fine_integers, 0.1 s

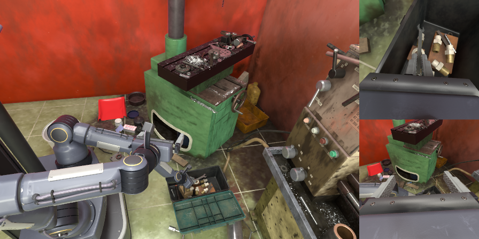R 430 -149 815, 54 77 -35, 84 -54 9, 110. L 677 71 96, 68 15 -72, 21 -98 -1, 10. Camera 306 -620 1320, 26 70 -67, 94 -33 3
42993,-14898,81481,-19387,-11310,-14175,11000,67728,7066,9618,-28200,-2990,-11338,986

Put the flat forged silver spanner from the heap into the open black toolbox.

42999,-14900,81460,-19386,-11322,-14185,11000,67753,7052,9124,-28198,-3006,-11361,532
